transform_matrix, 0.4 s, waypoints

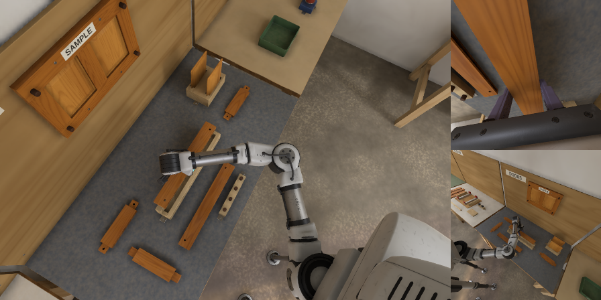R 792 -87 114, 7 -38 -92, 99 16 1, 50. Base. Camera 527 160 1143, 16 -35 -92, -79 -61 9
matrix: -0.147 0.986 0.074 0.792 0.911 0.164 -0.377 -0.087 -0.384 0.012 -0.923 0.114; gripper: 0.050
base: 0.000 0.000 0.000

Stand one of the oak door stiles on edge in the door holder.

matrix: -0.147 0.986 0.075 0.792 0.912 0.164 -0.377 -0.087 -0.384 0.013 -0.923 0.110; gripper: 0.040
